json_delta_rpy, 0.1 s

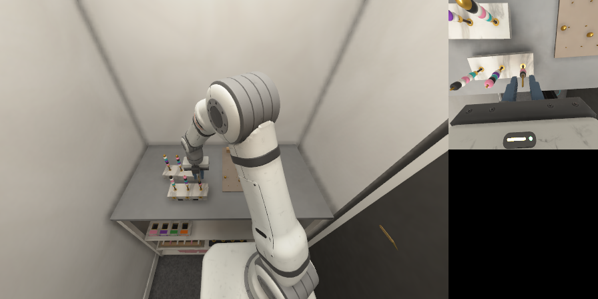R 454 260 1012, 1 0 -100, 0 -100 0, 23. Base. Camera 6 148 1617, 72 -2 -69, -3 -100 0

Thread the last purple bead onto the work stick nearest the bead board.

{"arm": {"position": {"x": 2.4, "y": -13.9, "z": 10.1}, "grip": 0.26}}
